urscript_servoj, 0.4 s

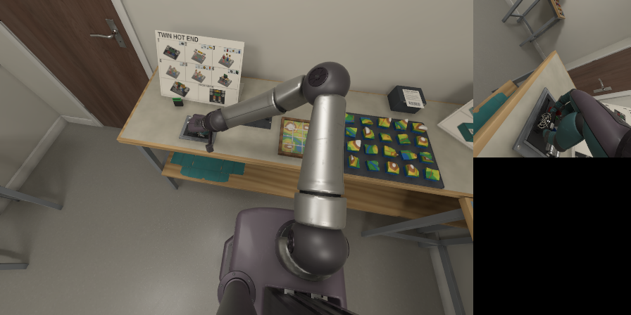R joints -2 68 49 96 53 -15 -140, 497 397 54, 38 3 -93, 3 100 4, 20, tips 13 24 124, 15 73 125, 7 45 62, -11 43 56, -22 42 51. Torso joints 775. Base. Camera 5 163 791, 46 7 -88, 14 -99 0
servoj([-0.0339, 1.1890, 0.8609, 1.6710, 0.9318, -0.2536, -2.4398])
rq_move(203)
set_thumb([0.013, 0.024, 0.124])
set_index([0.015, 0.073, 0.125])
set_middle([0.007, 0.045, 0.062])
set_ring([-0.011, 0.043, 0.056])
set_little([-0.022, 0.042, 0.051])
set_torso([0.775])
set_base([0.000, 0.000, 0.0000])

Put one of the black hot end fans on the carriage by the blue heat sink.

servoj([-0.0493, 1.1645, 0.8391, 1.6689, 0.9601, -0.2337, -2.4435])
rq_move(168)
set_thumb([0.014, 0.014, 0.124])
set_index([0.015, 0.081, 0.125])
set_middle([0.007, 0.044, 0.067])
set_ring([-0.011, 0.043, 0.059])
set_little([-0.022, 0.040, 0.053])
